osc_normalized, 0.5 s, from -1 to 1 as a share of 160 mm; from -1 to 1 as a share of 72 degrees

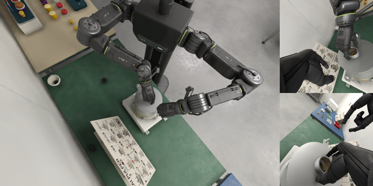R 402 142 1014, 1 -1 -100, 63 78 0, 36, tips 12 7 105, 12 73 106, 6 37 57, -9 35 50, -18 34 45. L 459 238 1103, 0 0 -100, -50 87 0, 12, tips 13 -22 105, 13 -57 105, 5 -37 62, -9 -34 55, -18 -32 50. Base. Camera 711 188 1844, -35 -12 -93, -49 87 7

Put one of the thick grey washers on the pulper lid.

[0.000, 0.000, 0.000, 0.000, 0.000, 0.000, 0.16, 0.003, 0.009, 0.000, 0.003, -0.008, 0.000, 0.000, 0.000, 0.018, 0.001, -0.010, 0.018, 0.006, -0.007, 0.018, 0.000, 0.000, 0.000, 0.000, 0.000, 0.000, 0.73, 0.000, 0.000, 0.000, 0.000, 0.000, 0.000, 0.000, 0.000, 0.000, 0.000, 0.000, 0.000, 0.000, 0.000, 0.000, 0.000, 0.000, 0.000]
